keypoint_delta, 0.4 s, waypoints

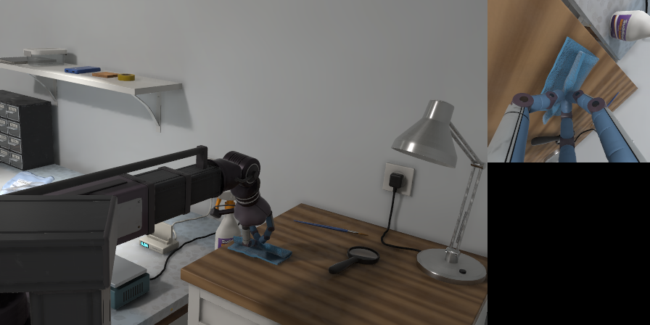R 75 562 1204, 26 88 41, 46 -48 75, 1, tips 0 -17 143, 4 -1 146, -5 -2 146. Camera 757, 2 29 96, 100 -6 0

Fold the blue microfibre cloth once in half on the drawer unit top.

R498505498470525449512494517t500526484i460481457m540481457
